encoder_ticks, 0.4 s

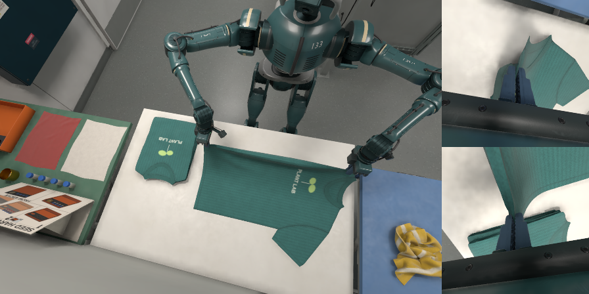R joints 109 57 -120 100 -90 66 -48, 506 -311 961, 20 0 -98, 98 0 20, 3. L joints 106 60 -115 101 88 -68 -49, 499 322 960, 20 0 -98, 98 0 20, 4. Torso joints 416. Base. Camera 835 -108 1886, -33 -14 -93, -23 97 -6
3292,2695,678,3185,1026,2795,1500,3,3252,2729,734,3194,3051,1269,1486,4,416,0,0,2048

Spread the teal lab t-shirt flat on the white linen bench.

3276,2750,658,3278,931,2751,1570,3,3234,2785,715,3286,2963,1315,1549,2,416,0,0,2048
